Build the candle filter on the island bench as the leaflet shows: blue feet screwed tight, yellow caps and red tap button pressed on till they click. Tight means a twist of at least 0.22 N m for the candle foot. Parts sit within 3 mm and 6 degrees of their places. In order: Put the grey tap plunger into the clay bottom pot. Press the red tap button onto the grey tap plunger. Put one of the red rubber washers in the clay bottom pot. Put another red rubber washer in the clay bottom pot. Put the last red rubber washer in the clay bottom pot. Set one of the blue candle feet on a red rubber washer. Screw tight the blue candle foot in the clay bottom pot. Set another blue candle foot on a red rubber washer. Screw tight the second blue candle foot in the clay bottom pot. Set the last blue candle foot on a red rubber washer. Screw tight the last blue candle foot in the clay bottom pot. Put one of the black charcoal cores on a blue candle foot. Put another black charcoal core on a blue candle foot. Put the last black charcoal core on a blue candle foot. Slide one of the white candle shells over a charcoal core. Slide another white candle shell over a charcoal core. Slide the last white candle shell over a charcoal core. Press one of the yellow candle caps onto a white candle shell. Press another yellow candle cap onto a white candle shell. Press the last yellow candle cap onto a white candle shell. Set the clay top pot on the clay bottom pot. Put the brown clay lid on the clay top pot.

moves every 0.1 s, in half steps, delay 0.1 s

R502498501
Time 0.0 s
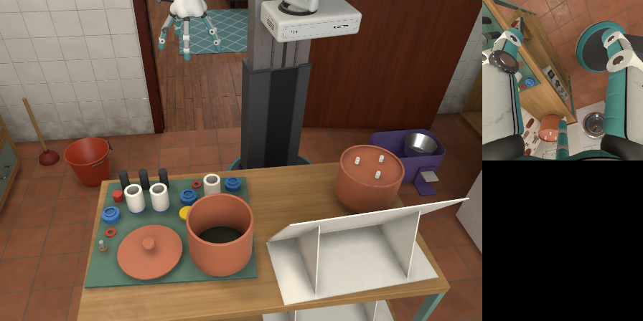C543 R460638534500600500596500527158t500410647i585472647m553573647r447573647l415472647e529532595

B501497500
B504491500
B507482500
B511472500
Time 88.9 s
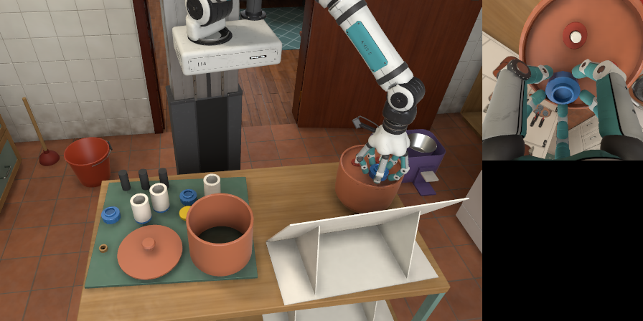C543 R595692450500600500598500521056t500464647i534489647m521530646r479529646l466489647e531572506

R498498503500396500500
R496496502500396500500
R497496500500398500500
R497498500500400500500
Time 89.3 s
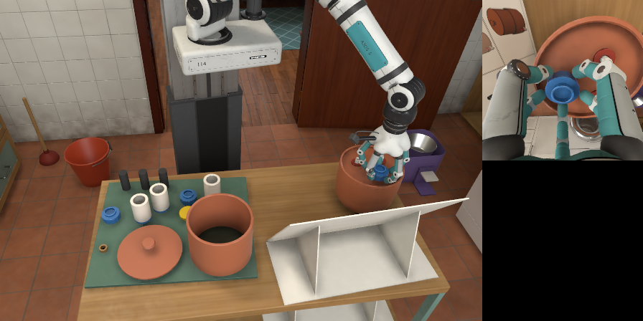C543 R595692450500600500563500577056t500464647i534489647m521530646r479529646l466489647e531572506

R499498502500430500500
hold
hold
R496498502500500500500
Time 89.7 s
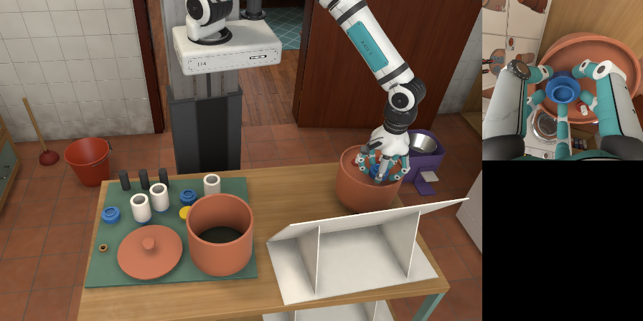C543 R595692450499600500537500593056t500464647i534489647m521530646r479529646l466489647e531572506

hold
Rt500501500i499500500l501501500
R499498502498496499500t500505500i496501500m498497500r502497500l505502500
R499498502498492499500t500505500i495502500
R496496502500490500500t500505500m497496500r503497500l505501500
R496496502500492500500t500501500i500501500m497496500r503497500l505501500
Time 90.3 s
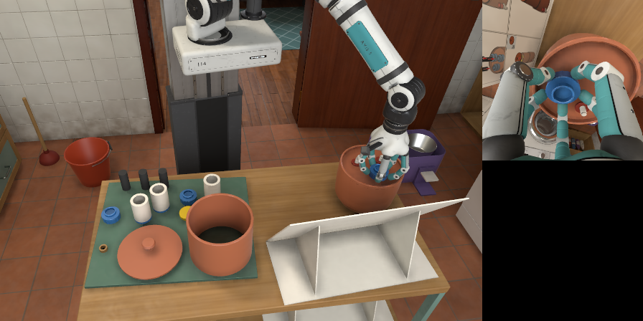C543 R595692450500600500531500595049t500468647i531490647m519527647r480527647l469490647e531572506

R499498502500494500500i501500500r500501500l501500500
Rt500504498i495501498m498497498r503497498l505502497
R496498502500532500500t500508497i489503496m496493497r505493497l509504496
R496498502500574500500t500510496i485504494m493490495r507489495l513505494
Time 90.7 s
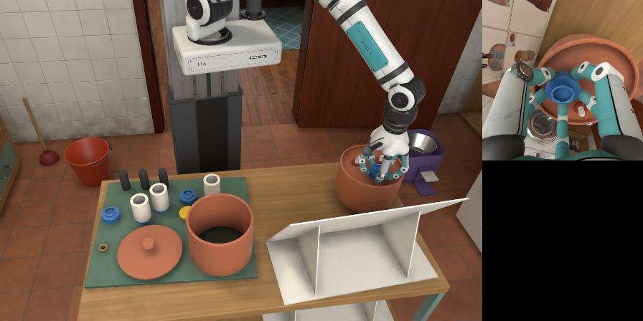C543 R595692450500600500545500589047t500469646i530490646m519526646r482526646l471491646e531572506

R496496502500598500500
R498496503500604500500i487503495l512504495
R498496503498604499500r506490496
R498496503498604499500
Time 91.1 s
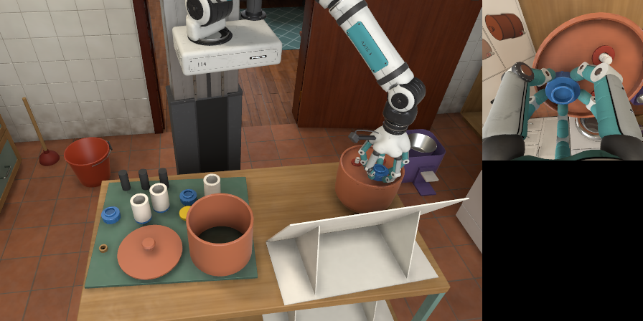C543 R595692450500600500591500542046t500469646i530491646m518525646r482526646l471491646e531572506

R499496502500604500500
R499496502501604498500
R497496500501604498500
R497496500500604500500
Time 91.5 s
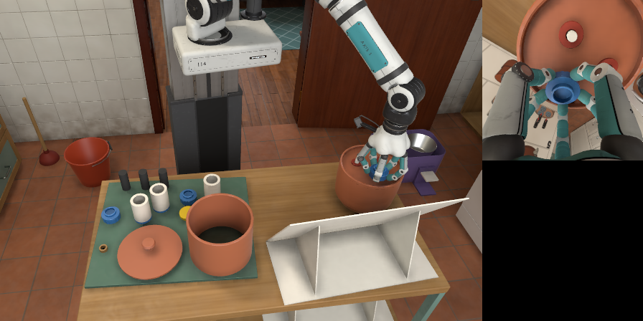C543 R595692450500600500591500458046t500469646i530490646m518525646r482526646l471491646e531572506

R499496502500604500500
R499496502498604499500
R499496502498604499500
R499496502500604500500
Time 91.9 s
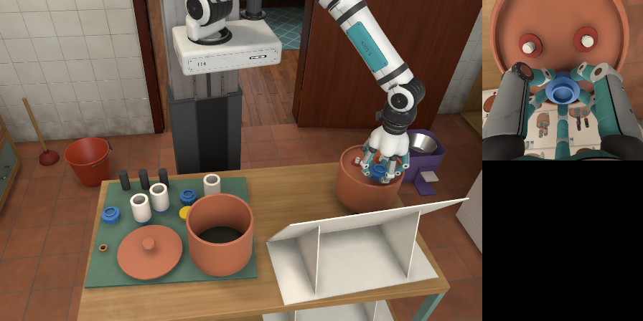C543 R595692450500600500535500406046t500469646i530490646m518525646r482526646l471491646e531572506

R499496502500604500500
R497496500498604499500
R497496500498604499500
R497496500500604500500
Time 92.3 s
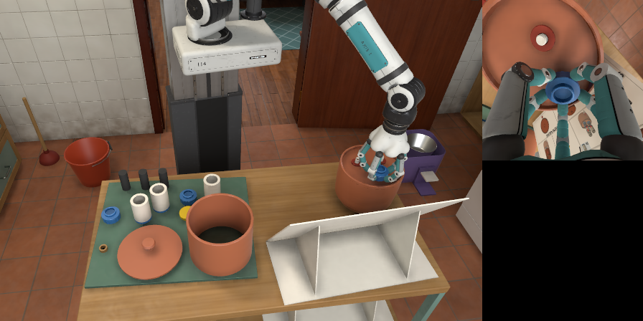C543 R595692450500600500469500405046t500469646i530490646m518525646r482526646l471491646e531572506

R497496500500604500500
R497496500498604499500
R497496500498604499500
R497496500500604500500
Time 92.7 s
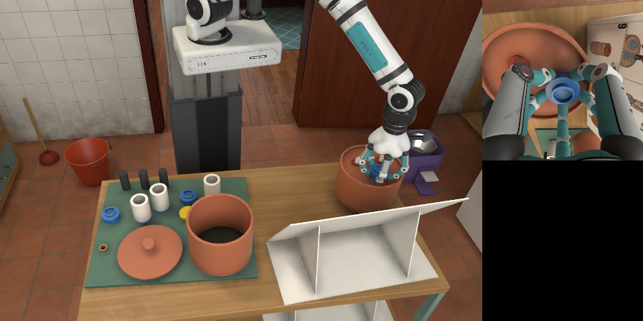C543 R595692450500600500411500454046t500469646i530490646m518525646r482526646l471491646e531572506

R497496500500604500500
R497496500500604500500
R497496500500604500500
R497496500499578502500
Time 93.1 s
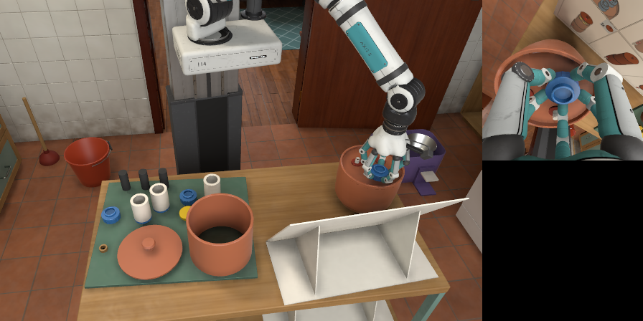C543 R595692450500600501404500529046t500469646i530491646m518525646r482526646l471491646e531573505

R496496502499536502500r505489496
hold
hold
R497496500500504500500t500506498i492502497m496493497r504493497l509503497
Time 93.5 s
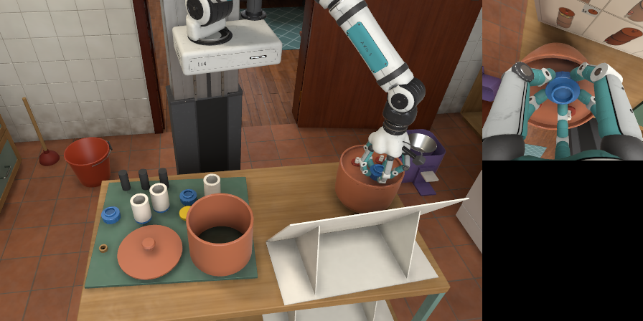C543 R595692450500600500410500544046t500469646i530491646m518525646r481525646l471490646e531573506

R497496500500510500500t500502499i497501499m499498499r501498499l503501499
R497496500500510500500t500499500i501500500m500501500r500501500l499500500
R496496502498508499500
R496496502498506499500t500499500m501500500r500501500
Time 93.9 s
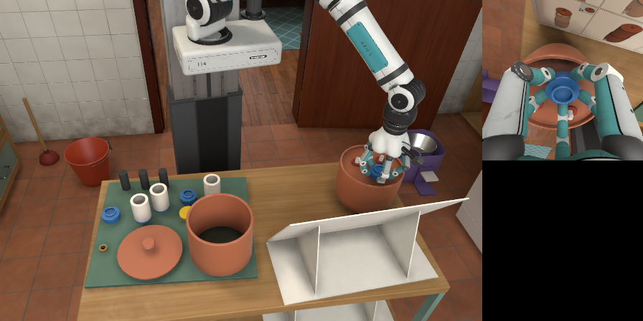C543 R595692450500600500413500550049t500468647i531490646m519527646r481527646l469490647e531572506

R498496503500498500500t500499500i501499500m501501500r499500500l500499500
R499496502500460500500t500497500i503499500m502503500r498502500l498499500
R499498502500420500500l497499500
R496498502500400500500m501501500
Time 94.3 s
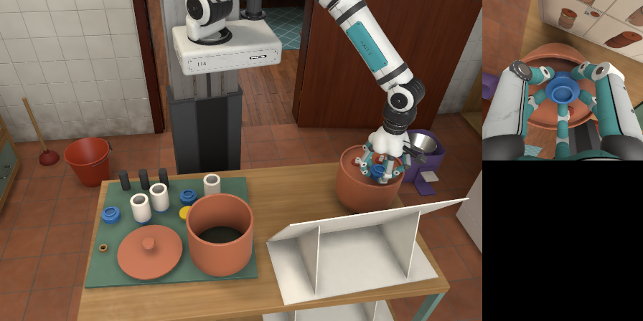C543 R595692450500600500403500523054t500465647i533490646m520529646r479529646l467489647e531572506

R496498502500396500500
R496496502500396500500t500499500
R499496502500396500500m501500500
R499498502500396500500i501499500
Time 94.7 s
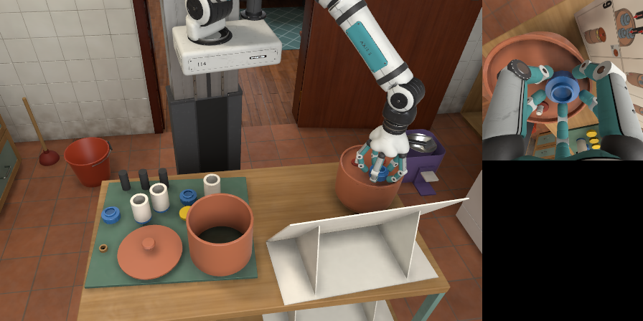C543 R595692450500600500414500448056t500464647i534489646m521529646r479529646l466489647e531572506

R498498503500396500500
R496498502500396500500
R497496500500396500500
R497496500500396500500
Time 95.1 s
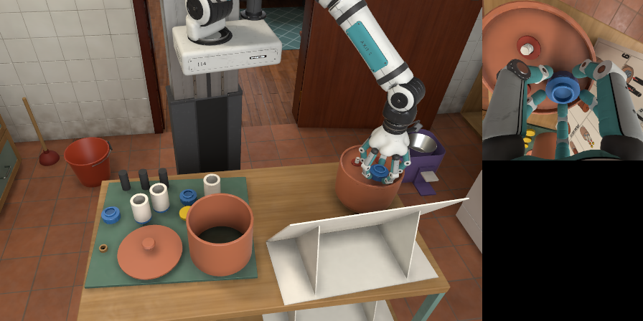C543 R595692450500600500484500401056t500464647i535488647m521529646r479529646l466489647e531572506

R499498502500396500500
R498498503500396500500
R496498502500396500500
R497496500500396500500
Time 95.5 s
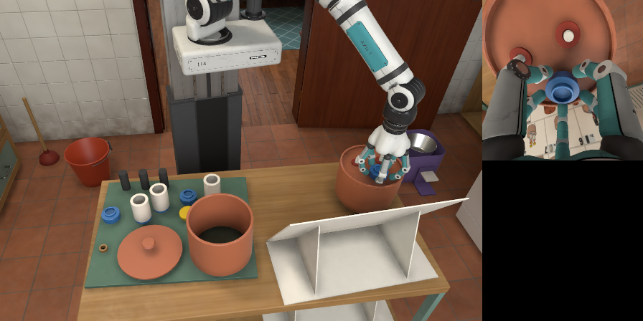C543 R595692450500600500550500413056t500464647i535488647m521529646r479529646l466489647e531572506

R497496500500396500500
R498498503500396500500
R498498503500396500500
R499496502500396500500
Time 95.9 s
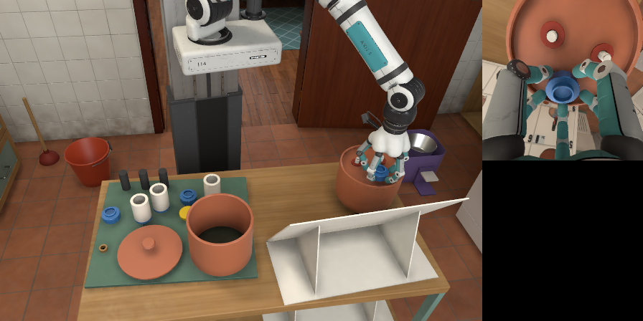C543 R595692450500600500598500483056t500464647i535488647m521529646r479529646l466489647e531572506

R497496500500398500500
R496498502500398500500
R496498502500396500500
R499496502500396500500
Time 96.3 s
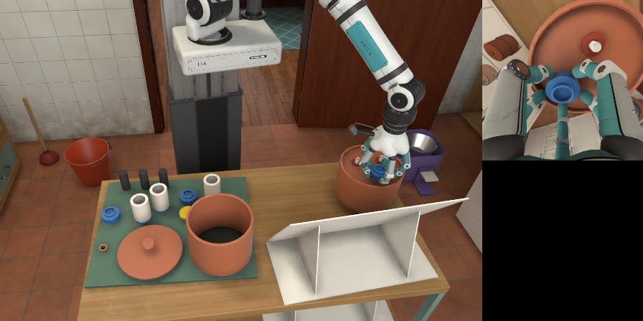C543 R595692450500600500583500556056t500464647i535488647m521529646r479529646l466489647e531572506

R499496502500396500500
R499498502500398500500
R496498502500430500500
hold
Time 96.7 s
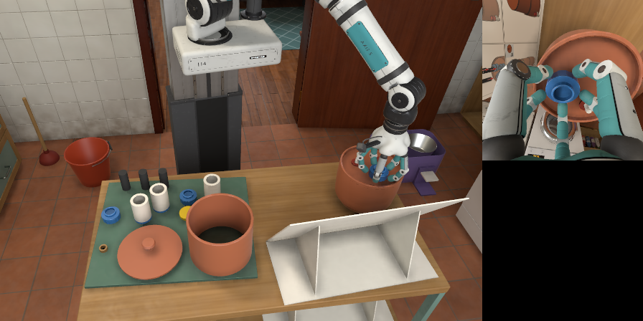C543 R595692450500600500537500593056t500464647i535488647m521529646r479529646l466489647e531572506

R497496500498496499500
hold
R498498503500500500500
Rt500501500i499500500m499500500r501499500l502500500
R497498500500496500500t500505500i496502500m497497500r503497500l505502500
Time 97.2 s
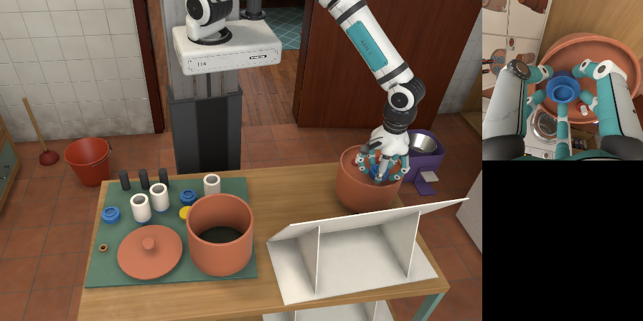C543 R595692450500600500537500593056t500464647i535488647m521529646r479529646l466489647e531572506

R497496500500492500500m497496500r503496500l506502500
R497498500500490500500t500505500i495502500r503496500l506502500
R498498503500492500500i495501500m497496500r503496500l501500499
R498498503500494500500t500501500i499500500m499499500r500499500l503501499
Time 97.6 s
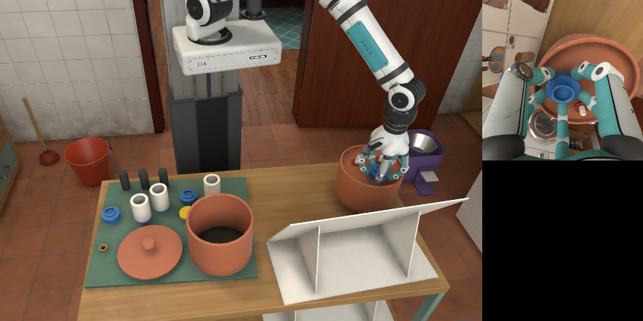C543 R595692450500600500531500595049t500468647i531490647m519527647r481526647l470490648e531572506

Rt500504498i495501498m497495498r503495498l508503497
R497498500498532499500t500508497i491503496m495492496r506492496l513505495
R496498502498574499500t500510496i488504495m493489495r508489495l515506494
R496496502500598500500m492490495r507489495l514505494
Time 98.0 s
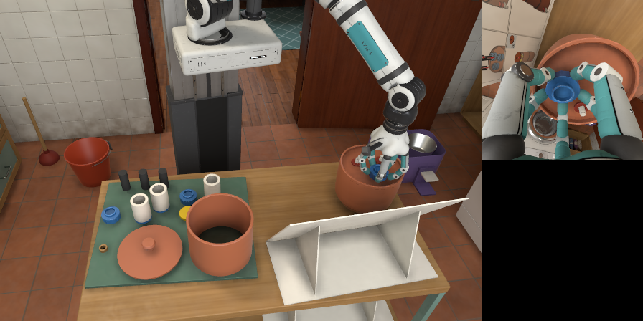C543 R595692450500600500545500589047t500469647i530490646m519526647r482526647l470491647e531572506

R498496503500604500500l514504494
R498496503500604500500
R498496503500604500500i489505495
R499496502500604500500
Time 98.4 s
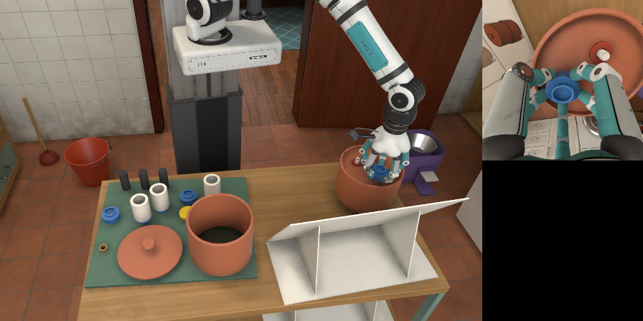C543 R595692450499600500597501524046t500469647i530490646m519525646r482525647l471490647e531572506

R499496502498604499500
R499496502498604499500
R499496502500604500500
R499496502501604498500
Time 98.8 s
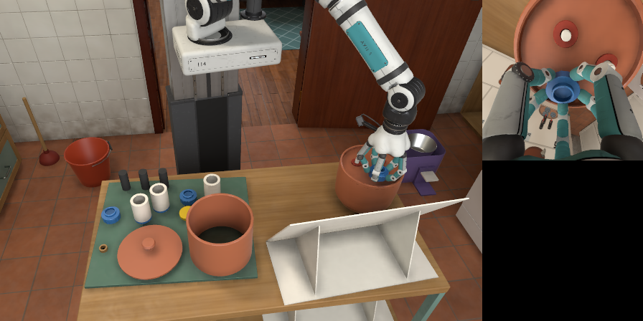C543 R595692450499600500586501449046t500469647i530490646m518525646r482525647l471490647e531573506

R499496502498604499500
R497496500498604499500
R499496502500604500500
R497496500500604500500
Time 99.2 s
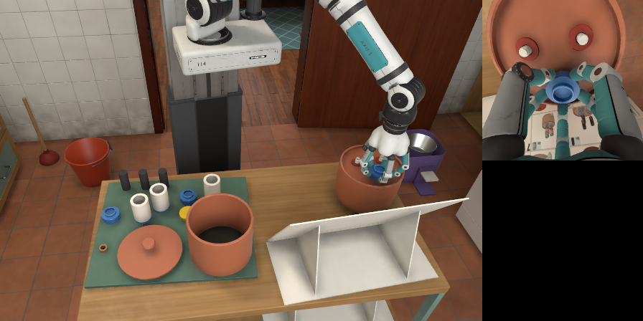C543 R595692450500600500535500406046t500469647i530490646m518525646r482525647l471490647e531573506

R497496500498604499500
R497496500498604499500
R497496500500604500500
R497496500500604500500
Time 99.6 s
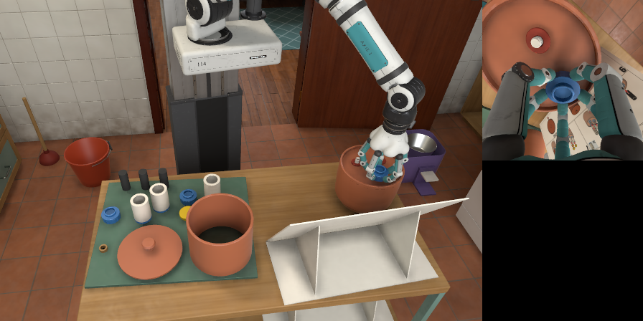C543 R595692450499600500451500413046t500469647i529490646m518525646r482525647l471490647e531573506

R497496500498604499500i490505496r506489495
R497496500498604499500
R497496500500604500500
R497496500500604500500
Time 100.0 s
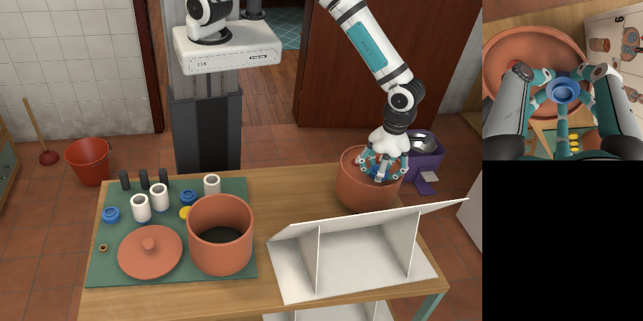C543 R595692450500600500404500471046t500469647i530490646m518526646r482525647l471490647e531573506

R497496500498604499500
R497496500498604499500
R497496500500578500500
R496496502500536500500
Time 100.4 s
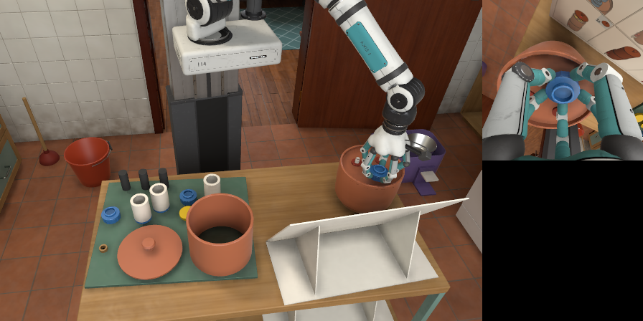C543 R595692450500600500408500540046t500469646i530491646m518526646r481525647l471490647e531573506

hold
hold
R497496500500504500500t500506497i493503497m495493497r505492496l510503496
R497496500500510500500t500502499i498501499m499498499r501498499l503501499
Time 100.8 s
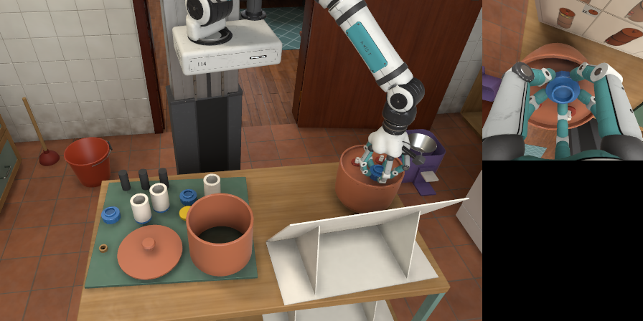C543 R595692450500600500410500545046t500469646i530491646m518526646r481525647l470490647e531572506

R496496502500510500500t500499500i501500500m500501500r500501500l499500500
R496496502500508500500
R496496502500506500500t500499500i501500500m500501500r499500500
R499496502500498500500t500499500i501500500m501501500r499500500l500499500
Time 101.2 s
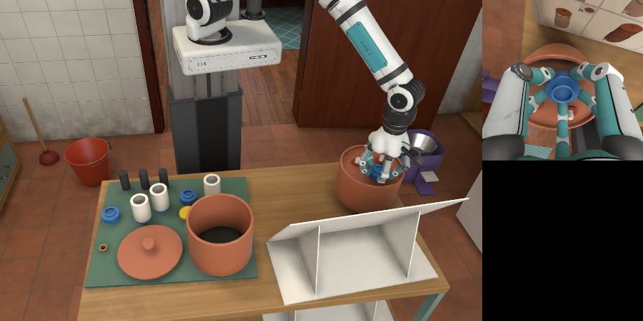C543 R595692450500600500413500550049t500468647i531490646m519527647r481527647l468490647e531572506

R499498502500460500500t500497500i503499500m502503500r498502500l497499500
R498498503500420500500t500497500i503499500r498503500
R496498502500400500500
R497496500500396500500m501500500
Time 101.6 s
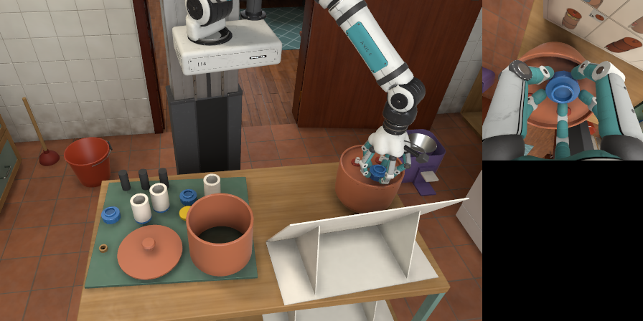C543 R595692450500600500400500504056t500464647i534489646m521530647r479529647l466489647e531572506

R497496500500396500500l499500499
R498498503500396500500
R498498503500396500500
R499498502500396500500
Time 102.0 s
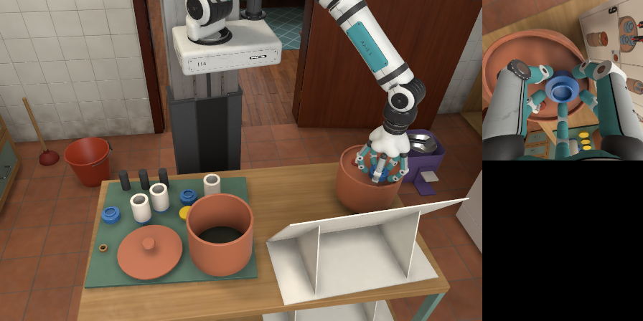C543 R595692450499600500426500433057t500464647i534489646m521529647r478530647l465489646e531572506

R497496500501396498500
R496496502501396498500
R496498502500396500500
R499498502500396500500
